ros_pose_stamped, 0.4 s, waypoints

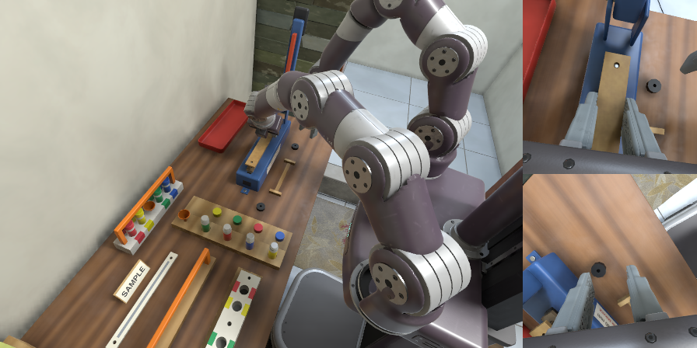R 378 -315 100, 1 -9 -100, -93 36 -4, 40. L 488 -237 100, 6 -58 -81, -99 -11 1, 31. Base. Camera 208 466 730, 26 -61 -75, -88 -46 8
right_pose: {position: {x: 0.3782, y: -0.3147, z: 0.0998}, orientation: {x: 0.566, y: -0.824, z: 0.039, w: 0.019}}
right_gripper: {position: 0.0399}
left_pose: {position: {x: 0.4877, y: -0.2372, z: 0.1000}, orientation: {x: 0.710, y: -0.635, z: 0.225, w: 0.206}}
left_gripper: {position: 0.0307}
base: {forward: 0.0000, left: 0.0000, turn_left: 0.000}

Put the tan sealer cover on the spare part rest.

right_pose: {position: {x: 0.3784, y: -0.3148, z: 0.0997}, orientation: {x: 0.565, y: -0.824, z: 0.042, w: 0.019}}
left_pose: {position: {x: 0.4226, y: -0.2212, z: 0.1144}, orientation: {x: 0.707, y: -0.640, z: 0.225, w: 0.203}}
left_gripper: {position: 0.0002}
base: {forward: 0.0002, left: 0.0000, turn_left: 0.000}
